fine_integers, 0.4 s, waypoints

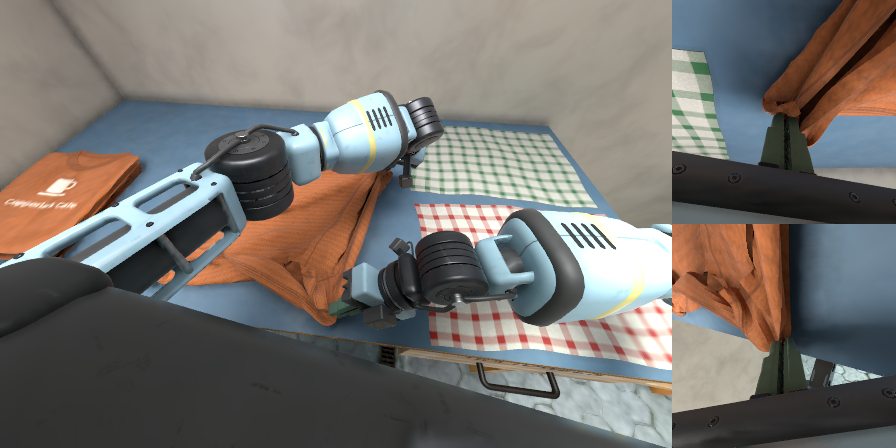R 305 41 840, -20 62 -76, 7 -77 -64, 3. L 713 4 844, 47 18 -86, -10 98 16, 3. Base. Head 14 54. Camera 200 17 1255, 56 14 -81, 25 -97 0
30500,4100,84029,-24435,-1714,2139,269,71258,373,84400,-737,26309,2427,344,0,0,0,2500,9507

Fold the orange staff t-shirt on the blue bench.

30246,4021,83754,-24374,-1733,2233,0,71542,341,84086,-740,26232,2429,83,11,-41,-1,2495,9481
